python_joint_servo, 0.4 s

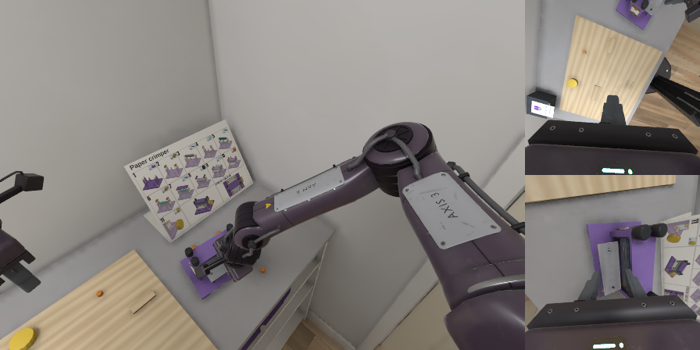R joints 92 23 -126 97 -37 -24 49, 533 -51 91, 43 16 -89, 84 30 46, 45. L joints 140 51 -130 112 -80 28 98, 443 268 349, -1 0 -100, -71 -70 1, 0. Torso joints 875. Base. Camera 138 -26 736, 73 -25 -64, -32 -95 0
right.servo_j([1.607, 0.403, -2.199, 1.699, -0.640, -0.414, 0.852])
right.gripper.move(0.045)
left.servo_j([2.440, 0.885, -2.274, 1.962, -1.398, 0.482, 1.708])
left.gripper.move(0.000)
torso.move(0.875)
base.move(0.000, 0.000, 0.000)

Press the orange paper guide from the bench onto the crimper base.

right.servo_j([1.744, 0.462, -2.123, 1.814, -0.838, -0.332, 1.032])
left.servo_j([2.443, 0.883, -2.272, 1.959, -1.402, 0.487, 1.706])
torso.move(0.873)
